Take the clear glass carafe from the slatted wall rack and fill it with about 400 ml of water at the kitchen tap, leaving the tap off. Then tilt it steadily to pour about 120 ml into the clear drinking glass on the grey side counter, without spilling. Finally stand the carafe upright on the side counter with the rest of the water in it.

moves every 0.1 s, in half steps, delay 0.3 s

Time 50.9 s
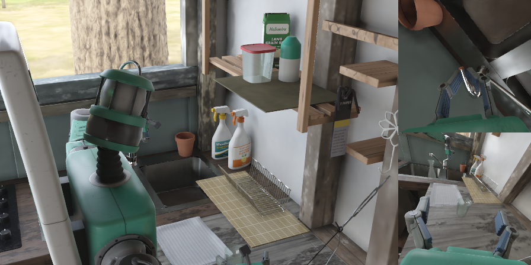C523 R530711518487518597599500514116e547668387 L437724753511591541488542410010e390665655

L472472496496500464500
L470474496496500466500
L472478496496500472500
L478484496500500486500
L486488494
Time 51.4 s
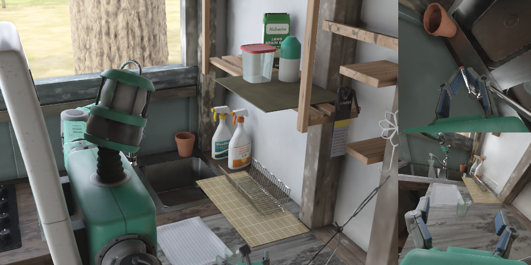C523 R530711518487518597599500514116e547668387 L433718753543583535502538407009e382665653

hold
hold
hold
hold
hold
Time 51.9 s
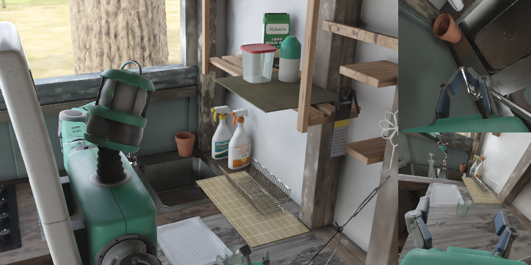C523 R530711518487518597599500514116e547668387 L430717754555577533508535407009e381665652

hold
hold
hold
hold
hold
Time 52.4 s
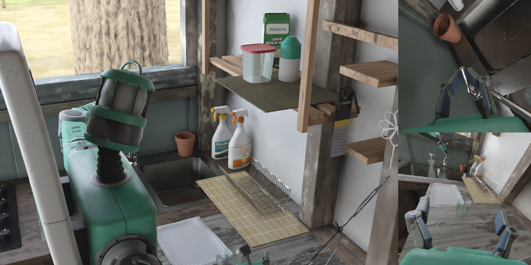C523 R530711518487518597599500514116e547668387 L430717754555577533508535407009e381665652

hold
hold
hold
hold
hold
